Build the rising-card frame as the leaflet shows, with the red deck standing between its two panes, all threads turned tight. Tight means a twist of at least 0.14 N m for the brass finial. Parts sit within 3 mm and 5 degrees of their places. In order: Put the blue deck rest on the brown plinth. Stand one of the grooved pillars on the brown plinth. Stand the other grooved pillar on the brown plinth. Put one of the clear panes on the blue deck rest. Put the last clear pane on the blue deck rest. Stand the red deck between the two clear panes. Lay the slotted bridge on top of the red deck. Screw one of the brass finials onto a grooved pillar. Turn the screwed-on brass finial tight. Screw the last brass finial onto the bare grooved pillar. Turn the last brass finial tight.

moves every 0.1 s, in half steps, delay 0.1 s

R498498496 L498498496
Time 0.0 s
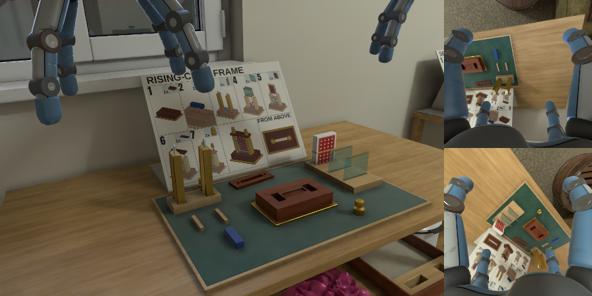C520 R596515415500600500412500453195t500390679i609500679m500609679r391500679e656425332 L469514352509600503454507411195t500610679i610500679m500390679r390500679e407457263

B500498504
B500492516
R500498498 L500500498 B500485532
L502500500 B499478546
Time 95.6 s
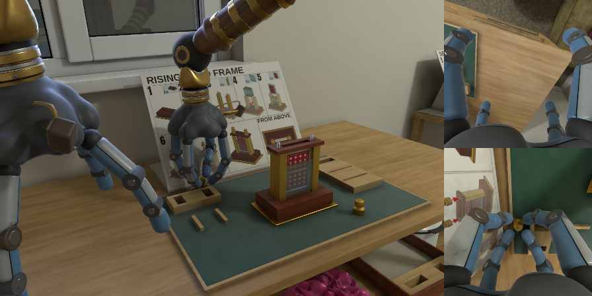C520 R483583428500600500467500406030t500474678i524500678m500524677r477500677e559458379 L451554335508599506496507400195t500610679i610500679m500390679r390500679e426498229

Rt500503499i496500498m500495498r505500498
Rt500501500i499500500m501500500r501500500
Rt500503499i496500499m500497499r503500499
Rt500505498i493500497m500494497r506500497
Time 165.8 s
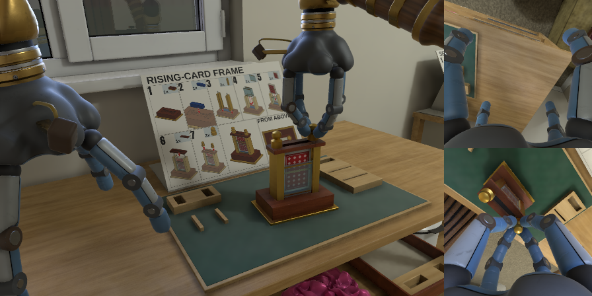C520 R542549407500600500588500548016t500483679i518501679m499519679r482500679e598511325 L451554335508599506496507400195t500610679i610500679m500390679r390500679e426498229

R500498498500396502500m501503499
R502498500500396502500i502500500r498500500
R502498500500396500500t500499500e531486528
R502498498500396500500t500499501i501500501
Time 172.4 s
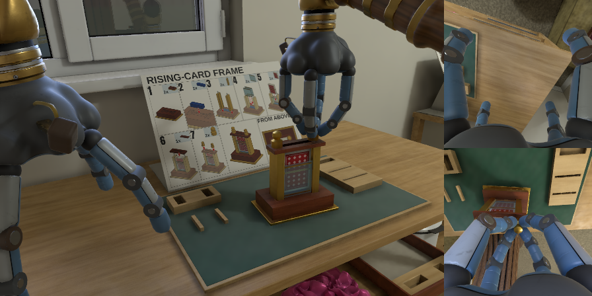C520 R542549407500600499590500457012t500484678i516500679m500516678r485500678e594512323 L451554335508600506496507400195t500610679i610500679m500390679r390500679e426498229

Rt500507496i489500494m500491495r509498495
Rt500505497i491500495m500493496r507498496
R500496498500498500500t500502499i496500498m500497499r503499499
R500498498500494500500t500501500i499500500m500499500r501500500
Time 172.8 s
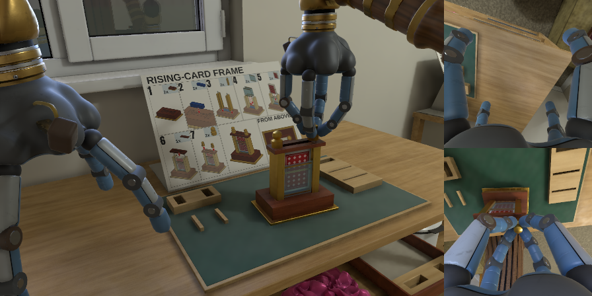C520 R542549407500600500589500454012t500484678i516500679m500516678r484500678e594512323 L451554335508599506496507400195t500610679i610500679m500390679r390500679e426498229

R500498498500468500500t500499500i501500500m500501500r499500500
R500498498500432500500t500498499i502500499m500501499r499500499
R502498498500410500500t500498499i502499499m500502499r498500499e518494516
R502498498500402500500t500497500i503499500m501503500r497500500
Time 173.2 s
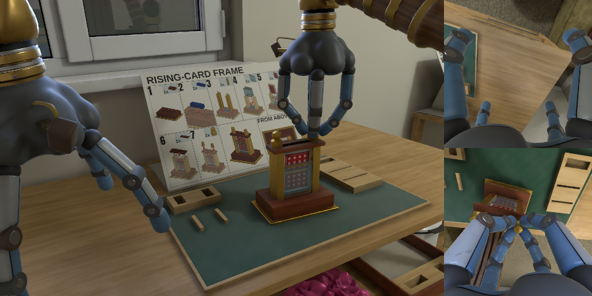C520 R542549407500600500599500488016t500482678i518500679m499518678r483499678e595512323 L451554335508599506496507400195t500610679i610500679m500390679r390500679e426498229

R502498498500400500500
R500500498498400500500
R502498500498400500500e526490523
R502498498500398502500r499500500
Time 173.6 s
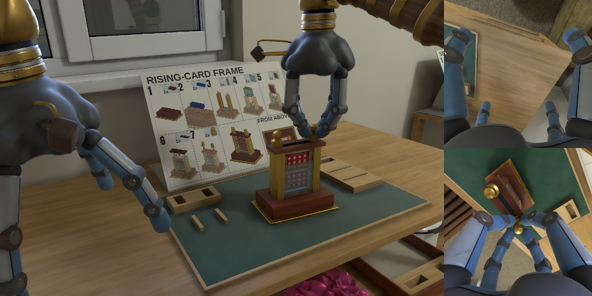C520 R542549407501600500580499560021t500480678i521499679m500520679r480499679e599511325 L451554335508599506496507400195t500610679i610500679m500390679r390500679e426498229

R502498498500398502500t500499500i501501500m500501500e530488522
R500498498500396500500r498501500
R502498498500394500500
R500500498500392500500e538480535
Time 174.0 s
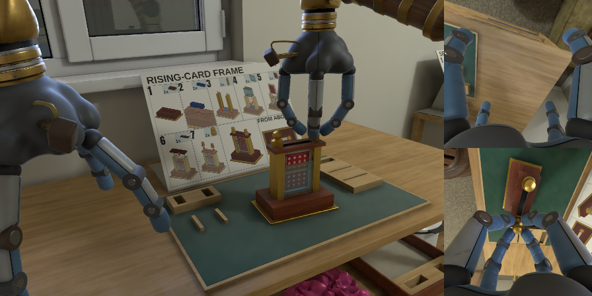C520 R542549407500600500513500599023t500479678i522500679m500521679r479500678e605509329 L451554335508599506496507400195t500610679i610500679m500390679r390500679e426498229

R500498498500392500500
R502498498498392500500
R502498498498394500500e545466545
R502498500500394500500
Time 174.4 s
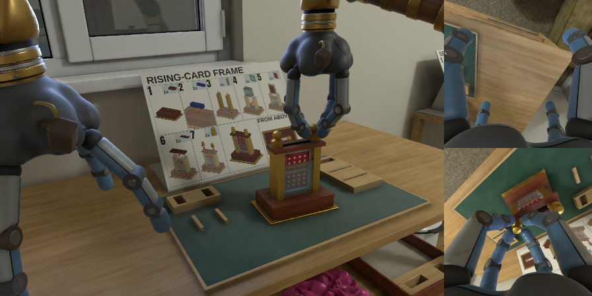C520 R542549407500600500435500576023t500479678i522500679m500521679r478500679e614505336 L451554335508599506496507400195t500610679i610500679m500390679r390500679e426498229

R502498498500392500500
R500498498498392502500e545456549
R500498498498394502500
R502498498500394500500
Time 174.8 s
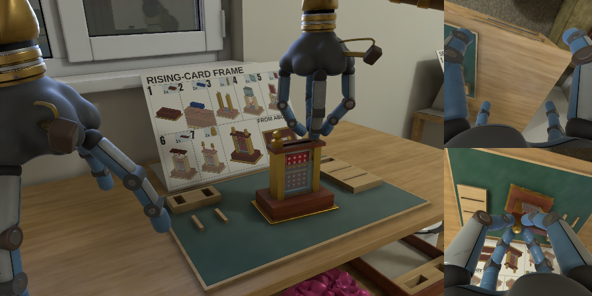C520 R542549407500600500400500504023t500479678i522500679m500521679r478500679e625496345 L451554335508599506496507400195t500610679i610500679m500390679r390500679e426498229

R502496498500392500500
R500496498498392502500
R500498498498394502500e528438552
R500498498500394500500
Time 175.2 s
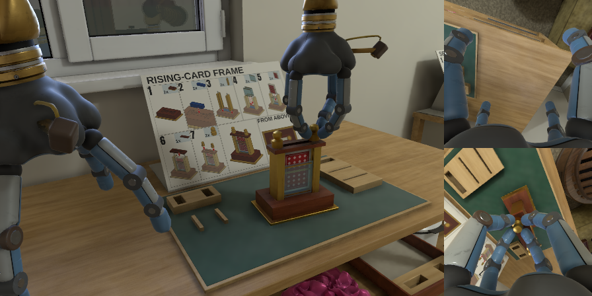C520 R542549407500600500429500429023t500479678i522500679m500521679r478500679e633485356 L451554335508600506496507400195t500610679i610500679m500390679r390500679e426498229

R502496498500394500500
R500496498500394502500
R500496498500402502500
R500498498500438502500
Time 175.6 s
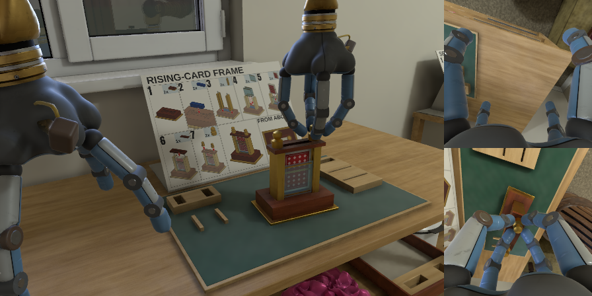C520 R542549407500600501502501400023t500479678i522500679m500521679r478500679e638471366 L451554335508600506496507400195t500610679i610500679m500390679r390500679e426498229

R500498498500478502500
hold
R500498498500500500500
hold
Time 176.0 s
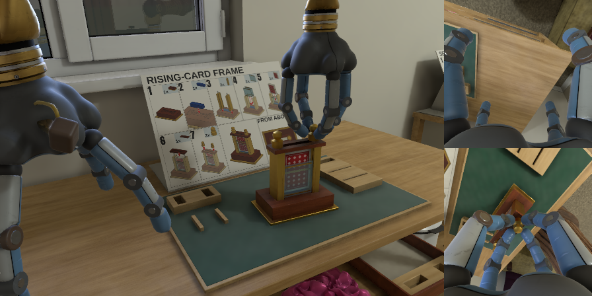C520 R542549407500600500521500402023t500479678i522500679m500521679r478500679e639467369 L451554335508600506496507400195t500610679i610500679m500390679r390500679e426498229

Rt500501500i498500500m500498500r502500500
Rt500504500i495500500m500496500r504500500
Ri495500500m500495500r505500500
Rt500504500i494500500m500495500r505500500
Rt500504500i499500499m500498500r505500500
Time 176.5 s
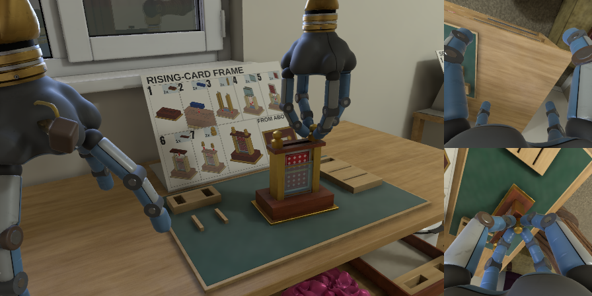C520 R542549407500600500521500402017t500482679i519500679m500518679r481500679e639467369 L451554335508600506496507400195t500610679i610500679m500390679r390500679e426498229

Rt500501499i496500497m500497498r502500498
Rt500504497i491500495m500492495r507500495
hold
R500498498500506500500
